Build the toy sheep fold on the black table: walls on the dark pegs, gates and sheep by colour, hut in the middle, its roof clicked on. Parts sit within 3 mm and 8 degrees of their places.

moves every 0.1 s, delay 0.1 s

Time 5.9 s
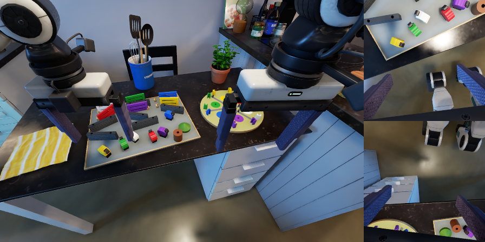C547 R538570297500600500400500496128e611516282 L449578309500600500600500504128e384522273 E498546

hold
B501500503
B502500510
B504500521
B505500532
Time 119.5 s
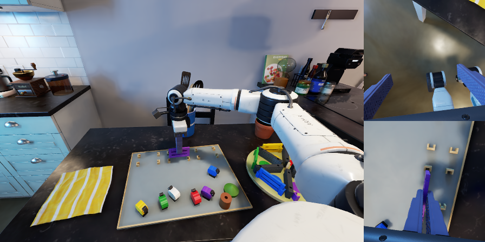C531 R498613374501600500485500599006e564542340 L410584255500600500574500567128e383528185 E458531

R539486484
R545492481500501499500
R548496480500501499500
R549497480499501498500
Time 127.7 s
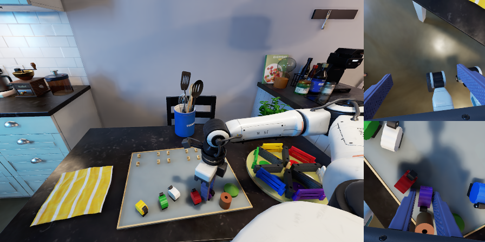C531 R523625330500600500555500583032e597544325 L410584255500600500574500567128e383529185 E458531

R500500500500500500468
hold
hold
hold
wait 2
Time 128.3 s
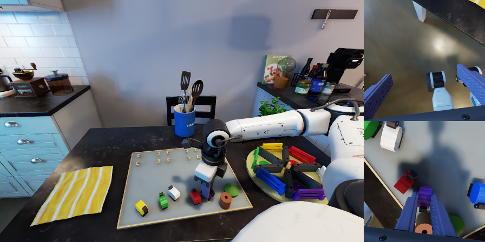C531 R523625330500600500555500583021e597544325 L410584255500600500574500567128e383529185 E458531

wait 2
R500486501
R501472501
R508466500500499500500
R517468501500498500500
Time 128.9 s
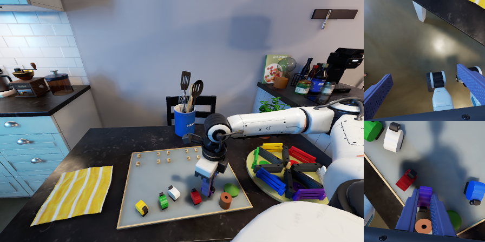C531 R523619330500600500555500583021e598543324 L410584255500600500574500567128e383529185 E458531

R530477503500495500500
R542486504499493499500
R549492504499491499500e534503457 Le500499500
R553496504500489499500
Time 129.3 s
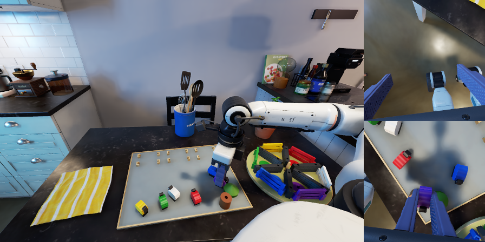C531 R533609331499600500550500586021e609542313 L410584255500600500574500567128e383529185 E458531

R554498505500488499500
R554498505500488499500
R553498505500487499500e517504455
R554498505500487499500e513504458
